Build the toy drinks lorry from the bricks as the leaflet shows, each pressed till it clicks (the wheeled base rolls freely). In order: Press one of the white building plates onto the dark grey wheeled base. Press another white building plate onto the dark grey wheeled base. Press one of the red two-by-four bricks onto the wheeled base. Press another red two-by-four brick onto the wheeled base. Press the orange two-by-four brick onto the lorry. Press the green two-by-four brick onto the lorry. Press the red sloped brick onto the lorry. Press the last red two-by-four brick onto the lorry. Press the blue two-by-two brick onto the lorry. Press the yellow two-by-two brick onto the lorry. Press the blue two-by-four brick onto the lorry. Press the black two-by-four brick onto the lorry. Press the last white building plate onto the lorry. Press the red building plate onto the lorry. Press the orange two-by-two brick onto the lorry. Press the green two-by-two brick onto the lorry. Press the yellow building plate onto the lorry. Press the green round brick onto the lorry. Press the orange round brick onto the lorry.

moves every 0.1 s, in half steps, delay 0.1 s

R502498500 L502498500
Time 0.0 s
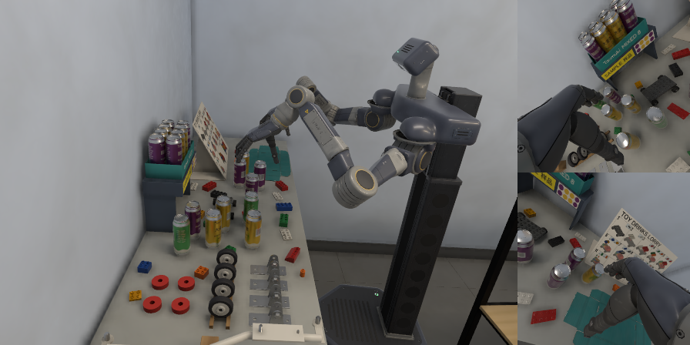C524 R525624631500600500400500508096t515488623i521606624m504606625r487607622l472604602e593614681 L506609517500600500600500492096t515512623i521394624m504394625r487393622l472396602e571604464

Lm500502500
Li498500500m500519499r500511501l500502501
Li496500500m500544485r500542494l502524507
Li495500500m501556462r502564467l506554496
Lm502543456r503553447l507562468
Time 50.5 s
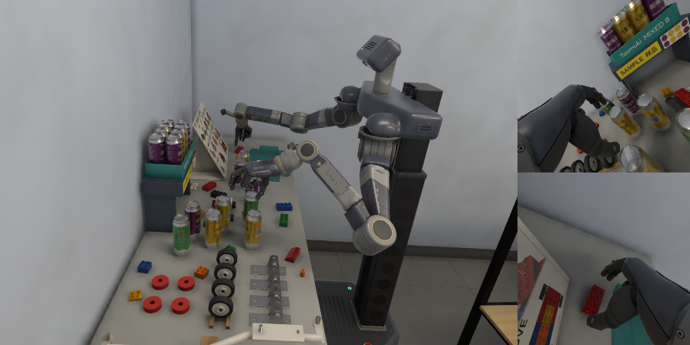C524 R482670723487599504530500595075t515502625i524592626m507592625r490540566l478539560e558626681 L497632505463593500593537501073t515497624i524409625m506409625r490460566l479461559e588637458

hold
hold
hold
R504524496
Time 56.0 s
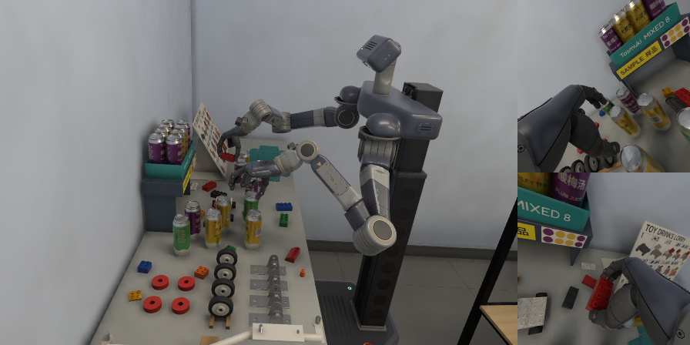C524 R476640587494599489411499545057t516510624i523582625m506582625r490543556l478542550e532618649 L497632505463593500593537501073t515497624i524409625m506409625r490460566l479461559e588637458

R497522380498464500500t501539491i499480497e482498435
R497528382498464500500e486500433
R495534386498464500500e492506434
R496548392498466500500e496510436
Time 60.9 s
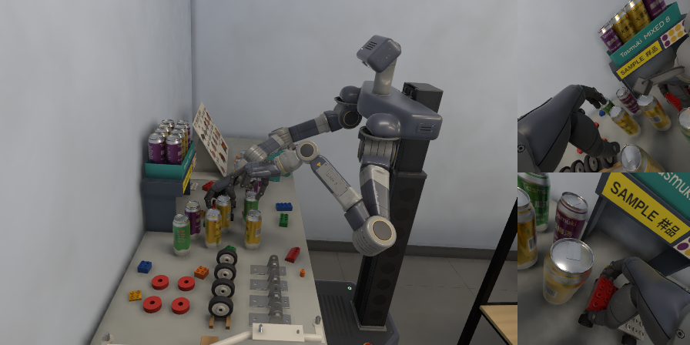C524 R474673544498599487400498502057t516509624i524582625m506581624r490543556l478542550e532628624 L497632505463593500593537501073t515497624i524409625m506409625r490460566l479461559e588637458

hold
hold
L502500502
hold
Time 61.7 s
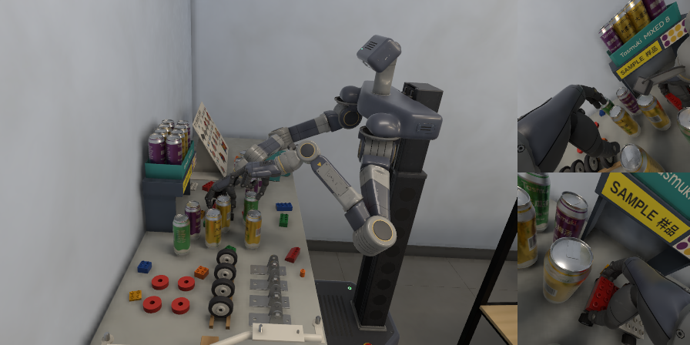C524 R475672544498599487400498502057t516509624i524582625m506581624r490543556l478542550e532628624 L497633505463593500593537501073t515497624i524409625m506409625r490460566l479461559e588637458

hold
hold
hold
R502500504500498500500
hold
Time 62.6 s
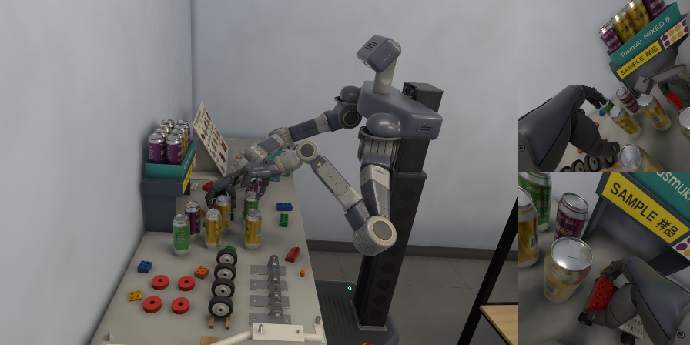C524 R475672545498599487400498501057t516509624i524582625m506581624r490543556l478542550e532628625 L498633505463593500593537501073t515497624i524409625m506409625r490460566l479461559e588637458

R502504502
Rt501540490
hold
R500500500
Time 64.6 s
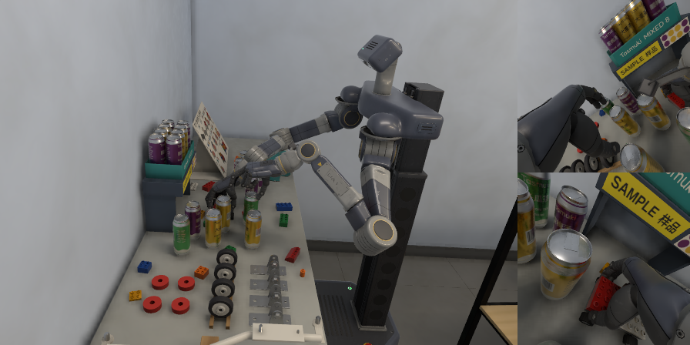C524 R475674546498599488400498500057t516509624i524582625m506581624r490543556l478542550e532630625 L498632505463593500593537501073t515497624i524409625m506409625r490460566l479461559e588637458

R504516504
R504504502500500498500
R504502502
R504504502500500500500
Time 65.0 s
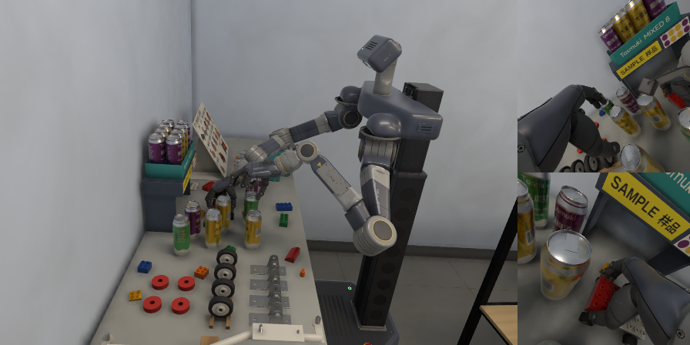C524 R475674546499599488400499500057t516509624i524581625m506581624r490543556l478542550e532630625 L497633505463593500593537501073t515497624i524409625m506409625r490460566l479461559e588637458

Re498494502
hold
hold
R504506502t502531495i499485498m500485497
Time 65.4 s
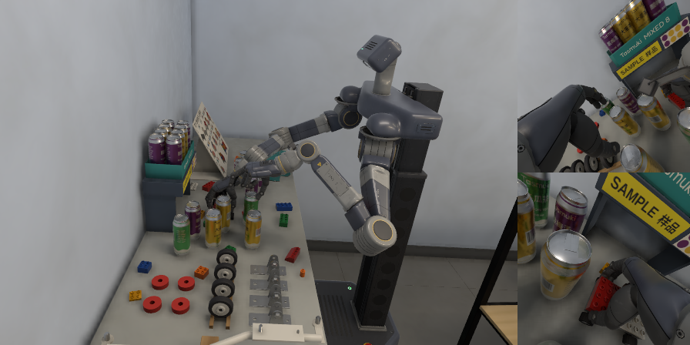C524 R475674546498599488400498501057t516509624i524582625m506581624r490543556l478542550e532629626 L498632505463593500593537501073t515497624i524409625m506409625r490460566l479461559e588637458

R504508502t500511500i500495500m500495500
R504502502t500499500i500501500m500501500
R504498502t500498500i500502500m500502500
R504496502t500497500i500503500m500503500
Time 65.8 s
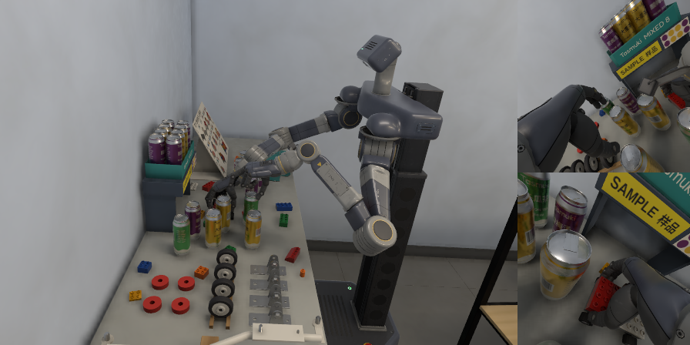C524 R475674546498599488400498501061t516507624i524584625m506583625r490543556l478542550e532629626 L497633505463593500593537501073t515497624i524409625m506409625r490460566l479461559e588637458

Rt500496500i500504500m500503500
R502494502t500492499i500509500m500510500r500500503l500498504
R502492502t499495500i500506500m500507500r500499504l500499503
R502482502t499498500i500503500m500504500r500498507l501498506
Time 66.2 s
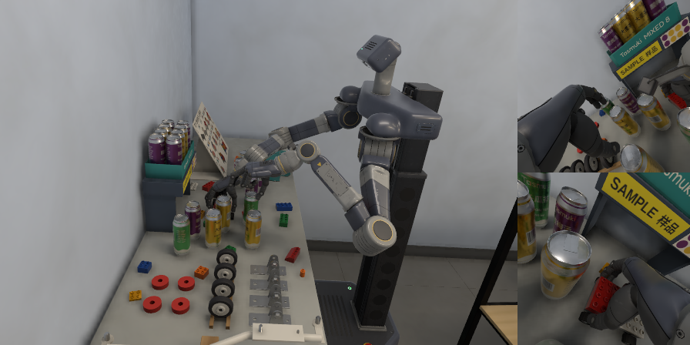C524 R475673546499599488400499500076t516501624i524591625m506591625r490542558l478541553e532628626 L498632505463593500593537501073t515497624i524409625m506409625r490460566l479461559e588637458

R502472502t499502501l501499502
R502466502r500500504l501498503
R502466502r500500502l501499503
R502478502t500501500r500500502
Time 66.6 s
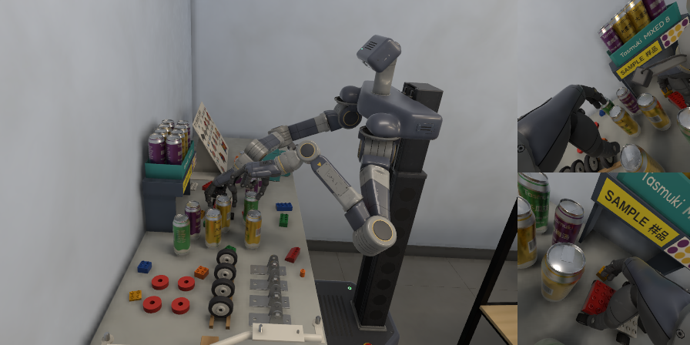C524 R475666546498599488400498501074t515502625i524591625m506591625r490541564l479539557e531626626 L497633505463593500593537501073t515497624i524409625m506409625r490460566l479461559e588637458

R502492502
Rr500499501l500500501
Rr500499501
R502494502
R501468508500502500500
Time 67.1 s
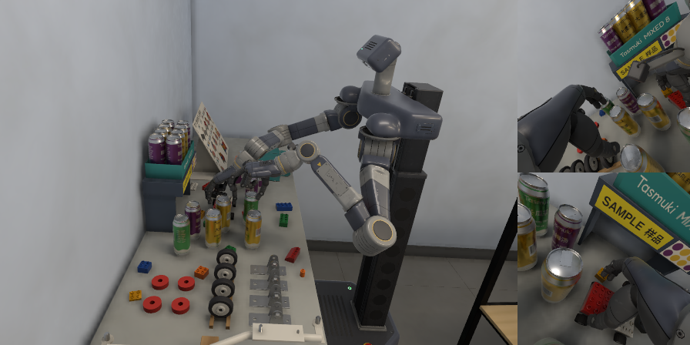C524 R475665546499599488400499501073t515503625i524591625m506591625r490540566l479539559e531626626 L497633505463593500593537501073t515497624i524409625m506409625r490460566l479461559e588637458

R502440518500506500500e491474507
R505426552500518500500e488466527
R508428588502528500500
R508444612504536500500
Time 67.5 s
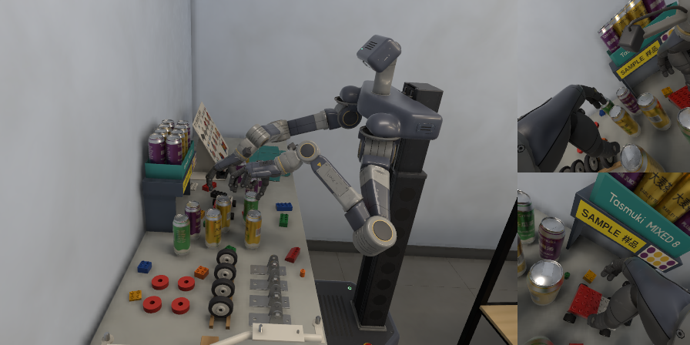C524 R476651556497599489401498513073t515503625i524591625m506591625r490540566l479539559e529620632 L498633505463593500593537501073t515497624i524409625m506409625r490460566l479461559e588637458

R509458620504540498500
R509468622504540498500e510496561
R510476624504542498500e512494561
R508482626504542498500e516498561
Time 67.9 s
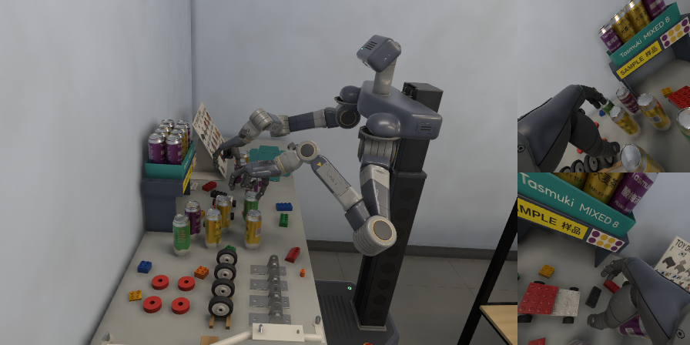C524 R477643583495600492409499542073t515503625i524591625m506591625r490540566l479539559e531619645 L497633505463593500593537501073t515497624i524409625m506409625r490460566l479461559e588637458

R508486628504542498500e520502558
R510490628502544498500e523504556
R510492628502544496500e525504554
R508496628504542496500e526484562
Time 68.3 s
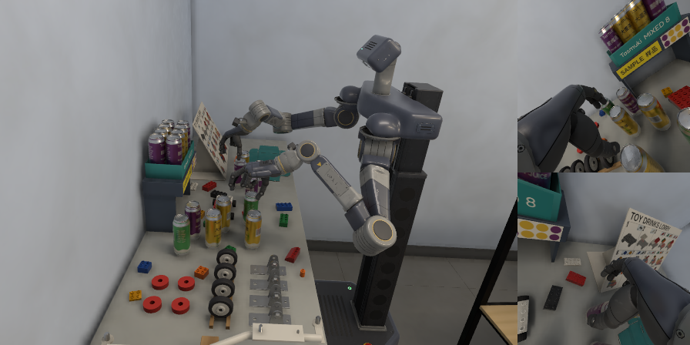C524 R479641610495600495428500569073t515503625i524591625m506591625r490540566l479539559e536620658 L497633505463593500593537501073t515497624i524409625m506409625r490460566l479461559e588637458

R508500626504542496500e529456574
R510502626504542498500e533434577
R510504626502542498500e537428571
R510506626502542496500e540424563
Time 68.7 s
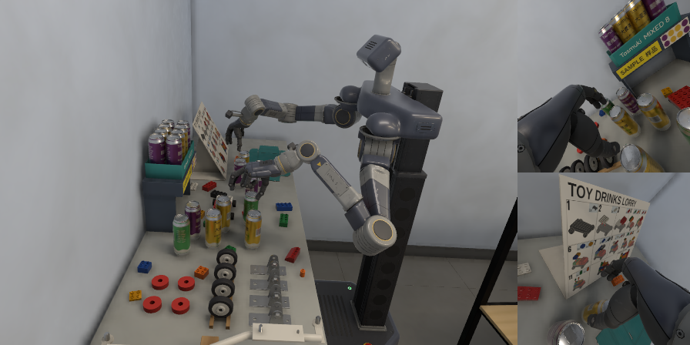C524 R481642638496600498453500588073t515503625i524591625m506591625r490540566l479539559e544608674 L498633505463593500593537501073t515497624i524409625m506409625r490460566l479461559e588637458

R508510624502540496500e539422551
R508514624502540498500e538434539
R509520622500542498500e533470529
R509530620500540496500e526504522
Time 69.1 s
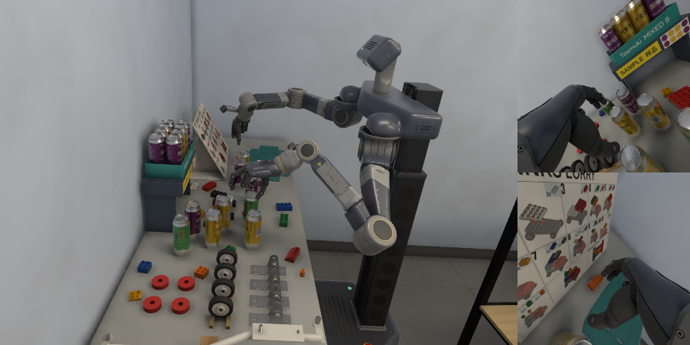C524 R482645665498600500483500599073t515503625i524591625m506591625r490540566l479539559e552595684 L498632505463593500593537501073t515497624i524409625m506409625r490460566l479461559e588637458

R508544612500538496500e517524512
R506570586502530498500e509538505
R505592556502518500500e502544500
R504588526502508500500
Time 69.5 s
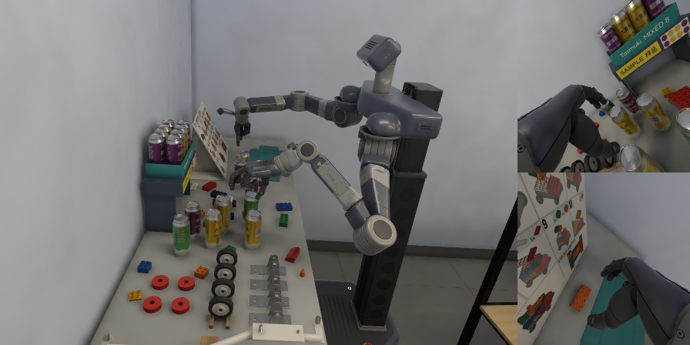C524 R483660685500600500505500600073t515503625i524591625m506591625r490540566l479539559e555602686 L497633506463593500593537501073t515497624i524409625m506409625r490460566l479461559e588637458

R503568508
R502538498
hold
hold
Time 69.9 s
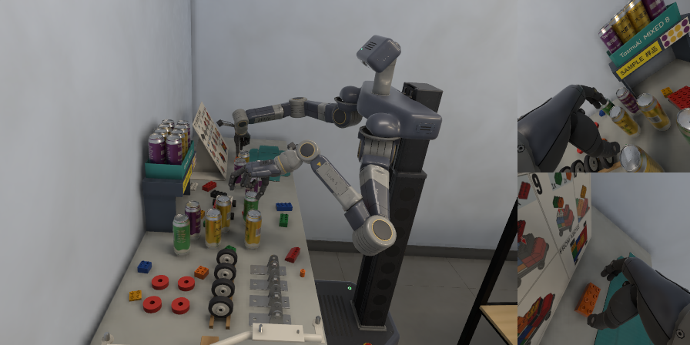C524 R484670686501600500506500600073t515503625i524591625m506591625r490540566l479539559e555608685 L497632505463593500593537501073t515497624i524409625m506409625r490460566l479461559e588637458

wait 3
R502498498
hold
R502498498
hold
hold
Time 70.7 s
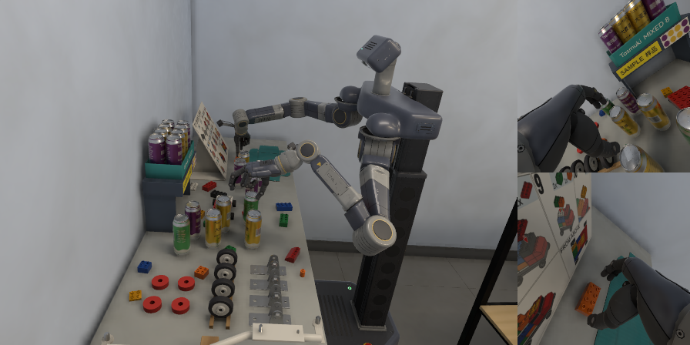C524 R484670686501600500506500600073t515503625i524591625m506591625r490540566l479539559e555608685 L497633505463593500593537501073t515497624i524409625m506409625r490460566l479461559e588637458

hold
R502522500500502500500t500498500i500501500m500501501
R502546498
R502548498
R502536500e495514492
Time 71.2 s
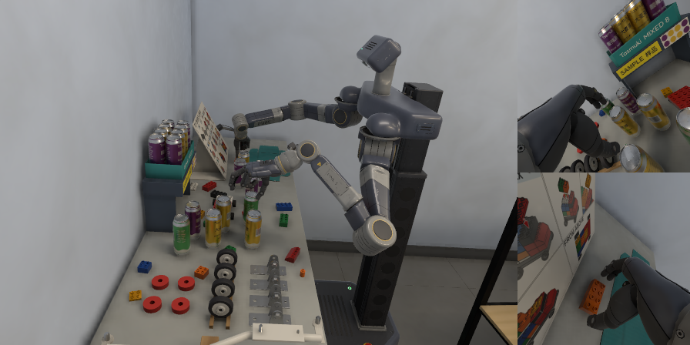C524 R483677685501600500507500600076t515501625i524592625m507592626r490540566l479539559e554612683 L497633505463593500593537501073t515497624i524409625m506409625r490460566l479461559e588637458

R504524500
R504512500
hold
hold
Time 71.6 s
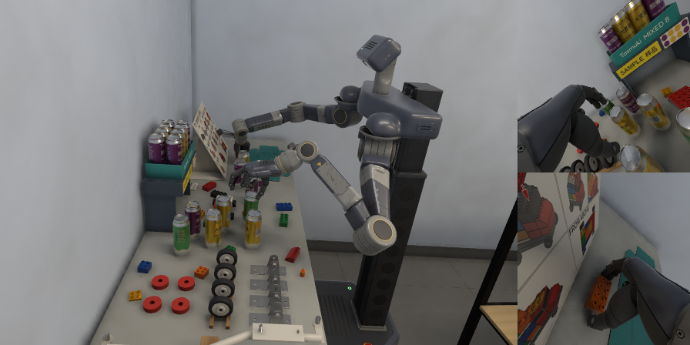C524 R484681685501600500507500600076t515501625i524592625m507592626r490540566l479539559e554613683 L498633505463593500593537501073t515497624i524409625m506409625r490460566l479461559e588637458

hold
R500498500t500504500i500495500m500495500
hold
Ri500495500
Rt500504500i500495500m500495500
Rt500504500i500495500m500495500
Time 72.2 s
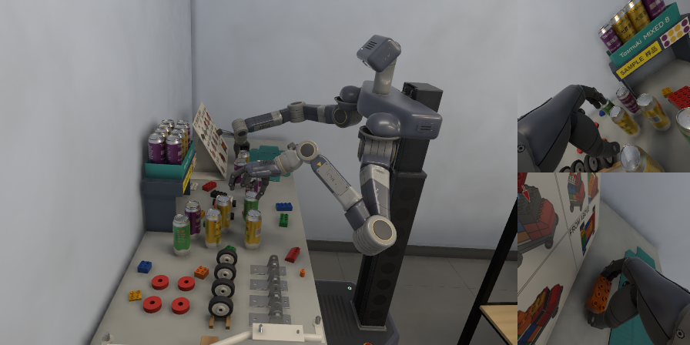C524 R484681685501600500507500600067t515505625i524587625m506588626r490540566l479539559e554613683 L497633505463593500593537501073t515497624i524409625m506409625r490460566l479461559e588637458

Ri500495500m500495500
Rt500504500i500495500m500495500
Rt500499500i499500500m500499500
Rt501514499i499494499m500494498r500500499
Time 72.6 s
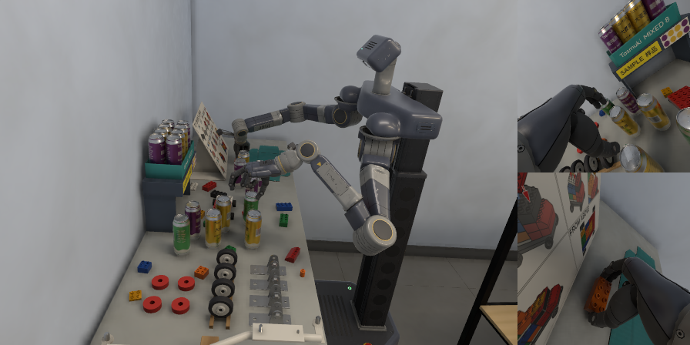C524 R483681685501600500507500600061t515506625i524582625m506583626r490540566l479539559e554613683 L497633505463593500593537501073t515497624i524409625m506409625r490460566l479461559e588637458

Rt502530496i499487499m500487497r500500497l500501498
Rt503541491i499481497m499482495l501500497
Rr500500497l501501497
Rt503540491i498478497m499479495r500500497l501501497
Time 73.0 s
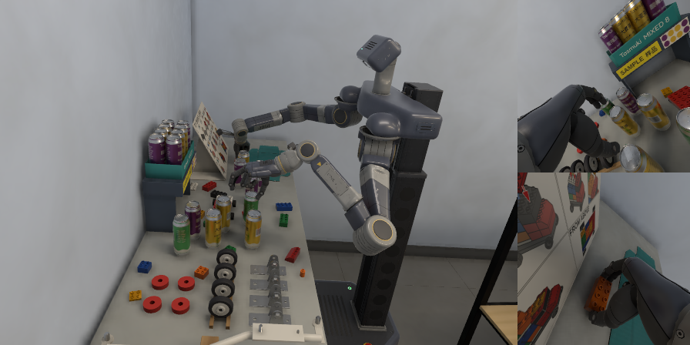C524 R484681685501600500507500600057t515510624i524582625m506582625r490540563l479539556e554613683 L497633505463593500593537501073t515497624i524409625m506409625r490460566l479461559e588637458

Rr500500497
Rt502540490i499478496r500500497l500500498
Rr500500497l500500498
hold
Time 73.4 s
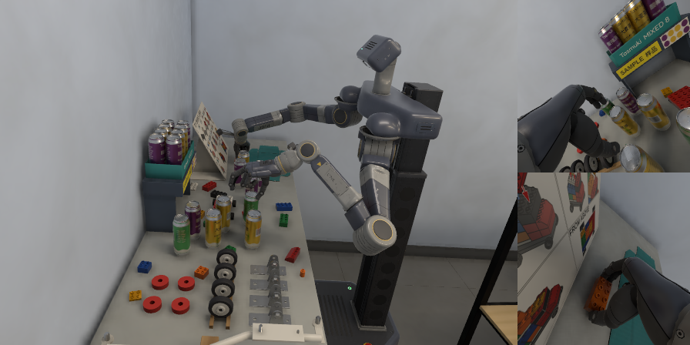C524 R484681685501600500507500600057t515509624i524581625m506581625r490540559l479540554e554613683 L498633505463593500593537501073t515497624i524409625m506409625r490460566l479461559e588637458

hold
Rr500501498l500501498
hold
hold
Rt504541490r499501499l500501499
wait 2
R502468500r500502499
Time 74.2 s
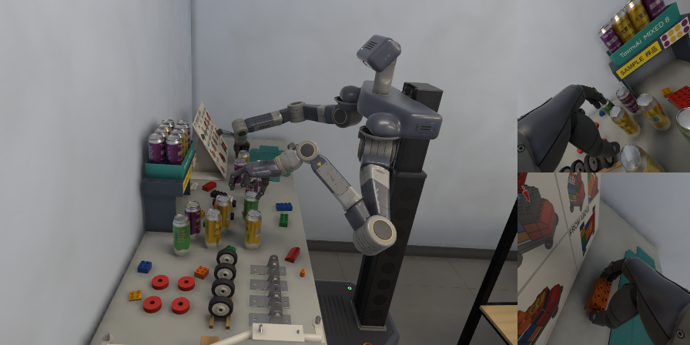C524 R484681685501600500507500600057t514509624i524581625m506581625r490541556l478542551e554613683 L498633505463593500593537501073t515497624i524409625m506409625r490460566l479461559e588637458

R500434500500498500500
R501406492500486500500e507452515
R502392480498474500500e512438519
R500394454500464500500e507442511
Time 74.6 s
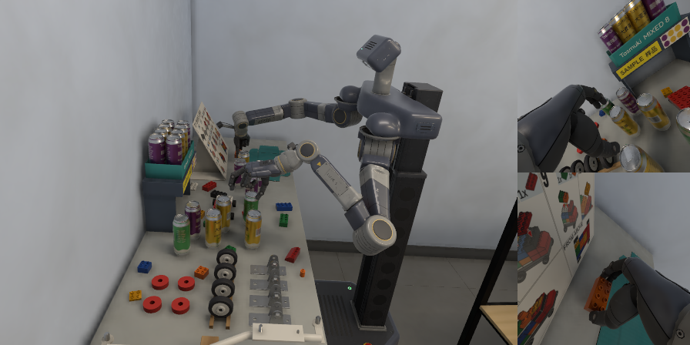C524 R483665684500600500500500600057t514509624i524581625m506581625r490543556l478542551e556603686 L497633505463593500593537501073t515497624i524409625m506409625r490460566l479461559e588637458

R497406430500458500500e500454504
R494424410500458500500e487462491
R494440398500462500500e476472482
R494452388500464500500e467476473
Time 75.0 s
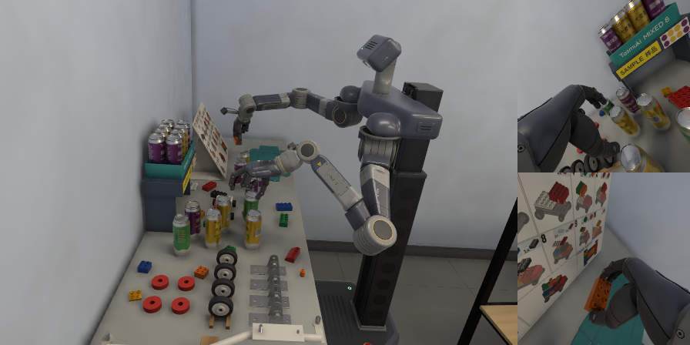C524 R482646668500600501470500595057t514509624i524581625m506581625r490543556l478542551e554594685 L498632505463593500593537501073t515497624i524409625m506409625r490460566l479461559e589636458

R495462386498466500500e465480469
R495472384498468498500e456486458
R493478382500468500500e453488452
R495484380500468500500e451492444
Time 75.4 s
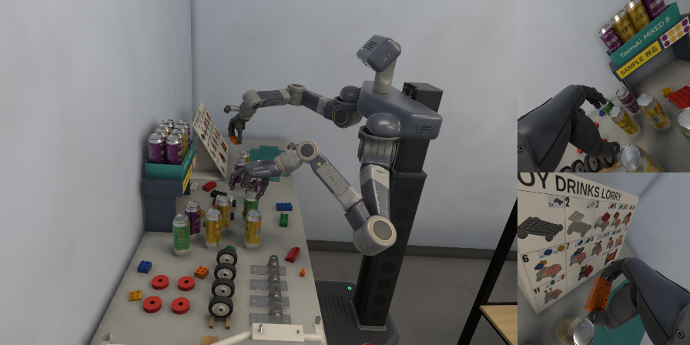C524 R480639642501600500446500584057t515509624i524581625m506581625r490543556l478542551e545591677 L497632505463593500593537501073t515497624i524409625m506409625r490460566l479461559e588637458

R495488382500470500500e452494440
R495496382498470500500e454498436
R495502382498470500500e458504436
R495506382498470500500e459502428
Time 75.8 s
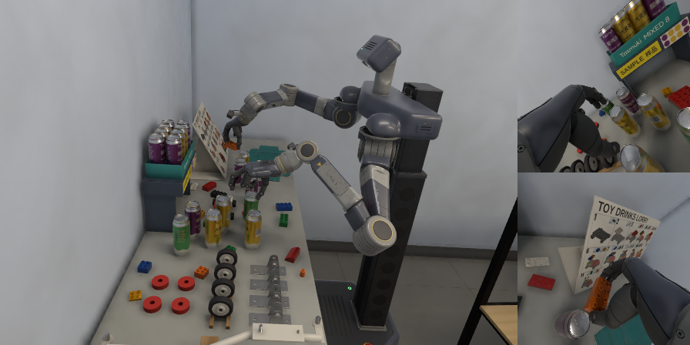C524 R479637616501600501428500570057t515509624i524581625m506581625r490543556l478542551e536590663 L497632505463593500593537501073t515497624i524409625m506409625r490460566l479461559e588637458

R495512382500468500500e463506425
R495518382500468502500e469510429
R495526384498466502500e473518428
R496536390498464500500e480520434
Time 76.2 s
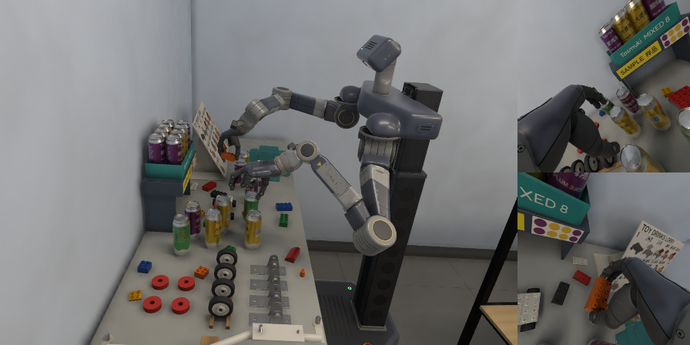C524 R477641589500600501414500550057t515509624i524581625m506581625r490543556l478542551e528592647 L497633505463593500593537501073t515497624i524409625m506409625r490460566l479461559e588637458

R494546394498460500500e484524439
R495562406498456500500
R497576422500454502500
R500578452498462502500
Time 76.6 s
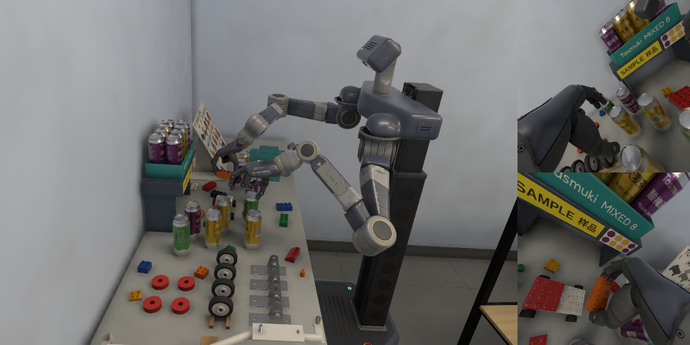C524 R476653567501600501402501521057t515509624i524581625m506581625r490543556l478542551e526599635 L497633505463593500593537501073t515497624i524409625m506409625r490460566l479461559e588637458

R502564480498472502500e502532504
R502536498
R502510502498496500500
hold
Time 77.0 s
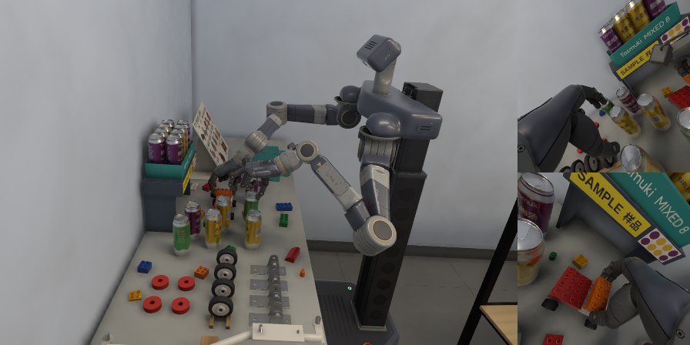C524 R476664562500600501400500504057t515509624i524581625m506581625r490543556l478542551e526603636 L497633505463593500593537501073t515497624i524409625m506409625r490460566l479461559e588637458

Rt505541490m499480495
hold
hold
R503498506
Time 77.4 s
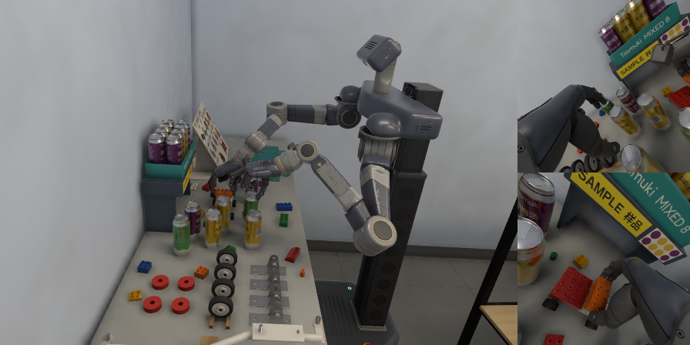C524 R475664562500600500400500504057t516509625i524581625m506581625r490543556l478542551e526604636 L498633505463593500593537501073t515497624i524409625m506409625r490460566l479461559e588637458

R501498508
hold
R502500502
hold
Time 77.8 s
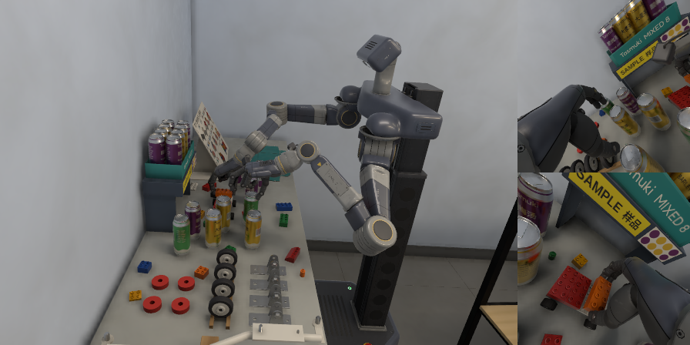C524 R475664562500600500400500504057t516509625i524581625m506581625r490543556l478542551e526604637 L498633505463593500593537501073t515497624i524409625m506409625r490460566l479461559e588637458

hold
R502508504500496500500
R503520506498494500500
R502524504
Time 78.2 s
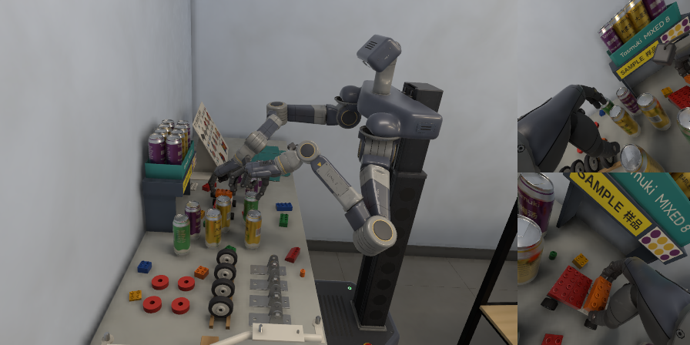C524 R475666562500600500400500502057t516509625i524581625m506581625r490543556l478542551e526605637 L498633505463593500593537501073t515497624i524409625m506409625r490460566l479461559e588637458

R502520500
R502512500t502541490i498479496
hold
hold
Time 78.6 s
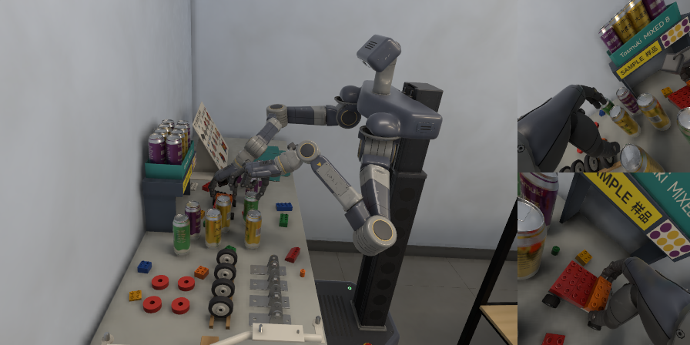C524 R475670562500600499400500501057t516509625i524581625m506581625r490543556l478542551e527607637 L497633505463593500593537501073t515497624i524409625m506409625r490460566l479461559e588637458

hold
hold
R500498502
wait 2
R502500502
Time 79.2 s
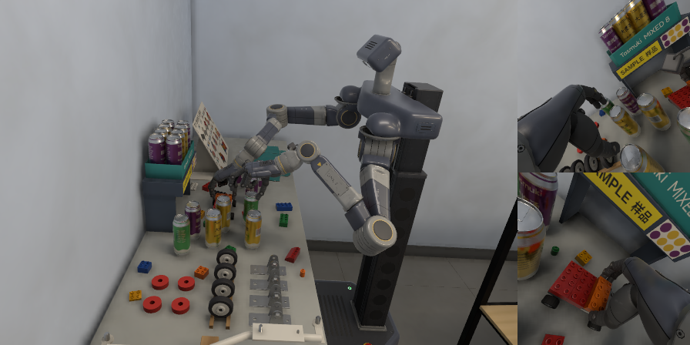C524 R475670562500600499400500501057t516509624i524581625m506581625r490543556l478542551e527607637 L497633505463593500593537501073t515497624i524409625m506409625r490460566l479461559e588637458

R502504502
R502504502
R502502502
hold
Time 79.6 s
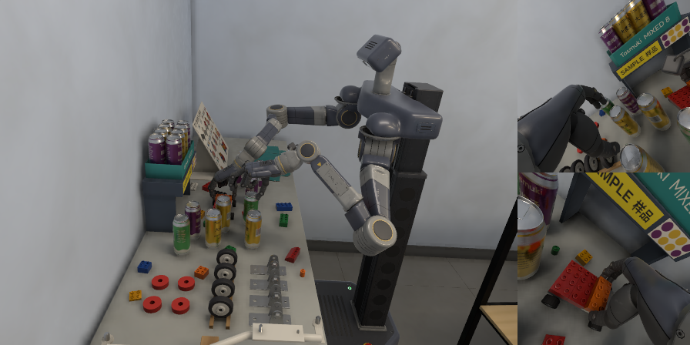C524 R475670562500600499400500501057t515509624i524581625m506581625r490543556l478542551e527607637 L498633505463593500593537501073t515497624i524409625m506409625r490460566l479461559e588637458

hold
R500502502
R502502502t501541490m500481495
R502504502
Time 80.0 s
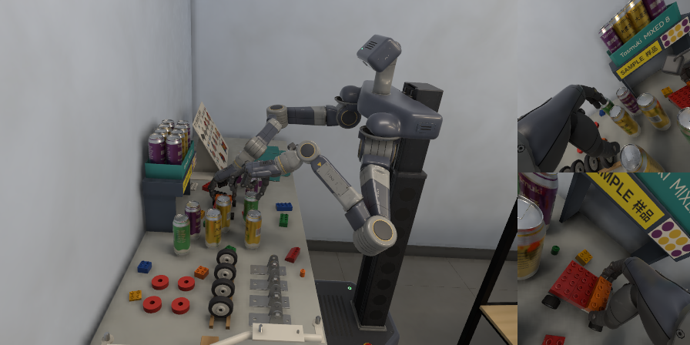C524 R475670562500600499400500501057t515509624i524581625m506581625r490543556l478542551e527608637 L498633505463593500593537501073t515497624i524409625m506409625r490460566l479461559e588637458

R504508504502500500500
R505512506
R505516506
R507520507502500498500
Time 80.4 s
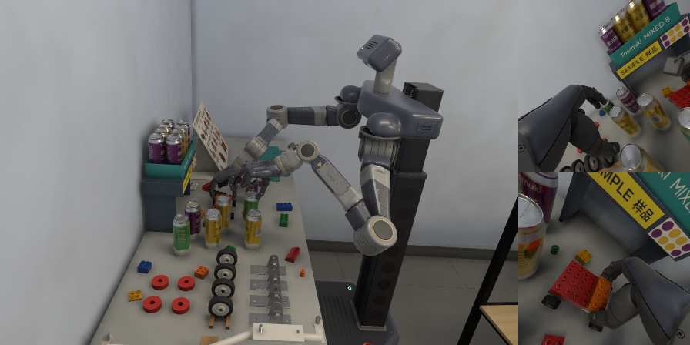C524 R475671563499600500400499501057t515509624i524581625m507581625r490543556l478542551e527608637 L498632505463593500593537501073t515497624i524409625m506409625r490460566l479461559e588637458

R507524507e500504498
R507528507t503541490m499480494
R509532507
R509530507504498498500
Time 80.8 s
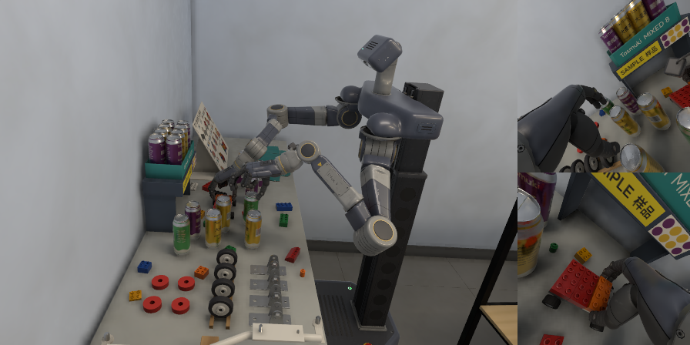C524 R475672564499600500400499502057t515509624i524581625m506581625r490543556l478542551e527608637 L498632505463593500593537501073t515497624i524409625m506409625r490460566l479461559e588637458

R511534507
hold
R498500502500500500500
hold
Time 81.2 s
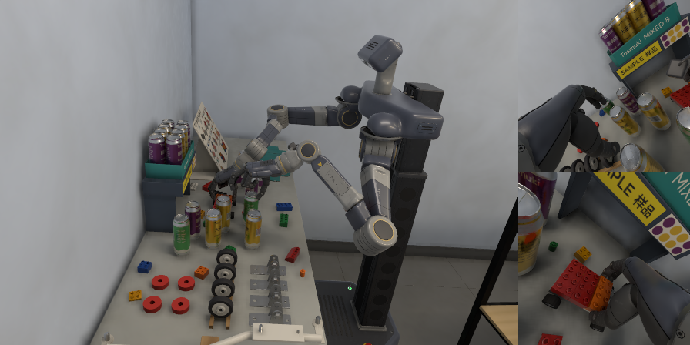C524 R475672564499600501400499501057t515509624i524581625m506581624r490543556l478542551e527608637 L498633505463593500593537501073t515497624i524409625m506409625r490460566l479461559e588637458

R500502500
hold
hold
hold
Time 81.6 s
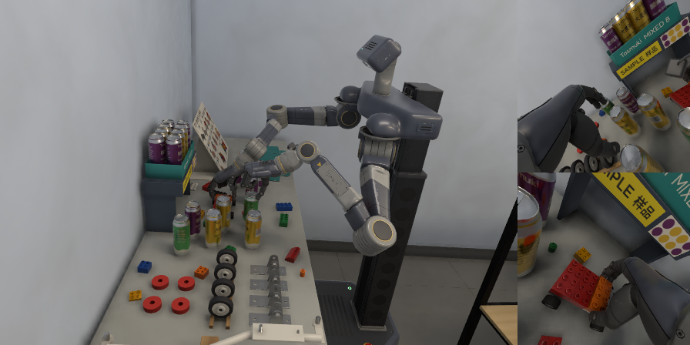C524 R475672564499600501400499501057t515509624i524581625m506581624r490543556l478542551e527608637 L498633505463593500593537501073t515497624i524409625m506409625r490460566l479461559e588637458

hold
R504504502t503535494i499483498m499483497
R504506502t501515499i499493500m500493499
R504502502t500499500i500501500m500501500
R502498502t500498500i500502500m500501500
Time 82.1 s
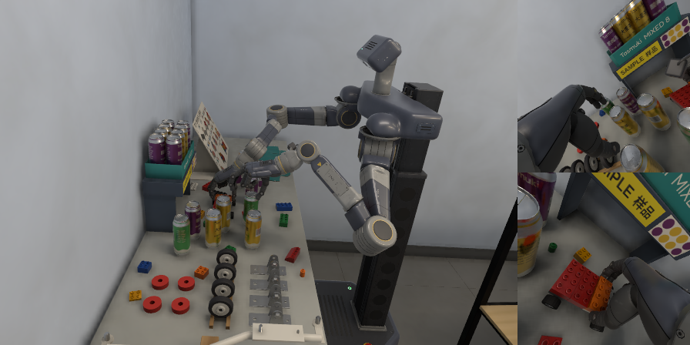C524 R475672564499600501400499501058t515508624i524582625m506582625r490543556l478542551e527608637 L498632505463593500593537501073t515497624i524409625m506409625r490460566l479461559e588637458

R502496502t500497500i500503500m500502500
Rt500497500i500503500m500503500
R504494502t500492499i500508500m500510500r500498504l500499503
R502492502t500495500i500506500
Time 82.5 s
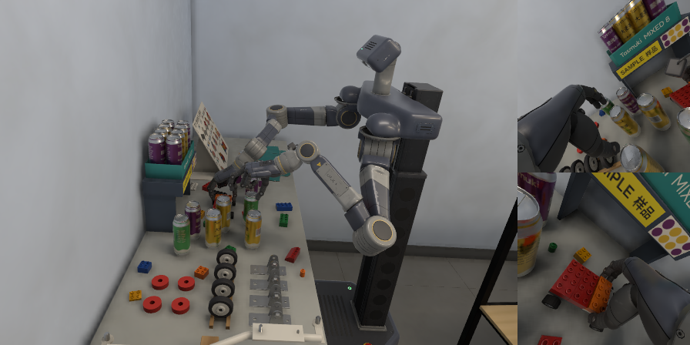C524 R475671564499600501400499501065t515504624i524585625m506585625r490543556l478542551e527608638 L497633505463593500593537501073t515497624i524409625m506409625r490460566l479461559e588637458

R500484502t500498500m500504500r500498507l501498506
R500474502t500502500i500501500r500499505l500499503
R502466502r500499504
R502466504r500500502l500500502e498480502
